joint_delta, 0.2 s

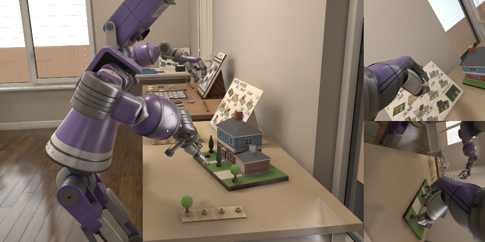R joints 73 100 -81 138 123 -26 -118, 324 -219 140, 61 19 -77, -30 95 -1, 37, tips 15 11 125, 15 83 125, 6 43 74, -10 40 66. L joints 131 110 -95 117 106 -44 -18, 421 413 317, 40 -14 -91, -85 31 -42, 12, tips 14 -33 124, 23 -61 125, 6 -61 125, -10 -40 66. Torso joints 464. Base. Camera 150 -1354 592, 10 96 -27, 99 -11 -2

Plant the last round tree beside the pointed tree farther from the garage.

R566594382459681425236501t500500500i500500500m500500500r500500500 L499500500500499500501501t500500500i500499500m500501500r500500500 B500500500
